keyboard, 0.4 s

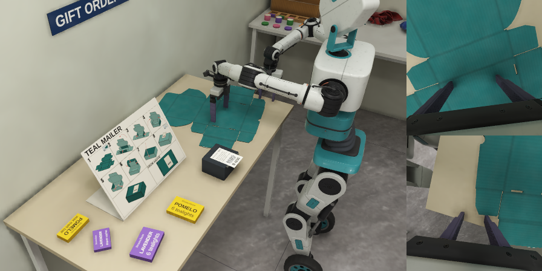R 344 1122 1769, 1 100 0, -94 1 34, 60. L 87 1118 1621, 1 100 2, 48 -3 87, 128. Base. Camera 1135, 0 62 79, 100 0 0

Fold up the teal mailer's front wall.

R> d17 s29 e5 x1
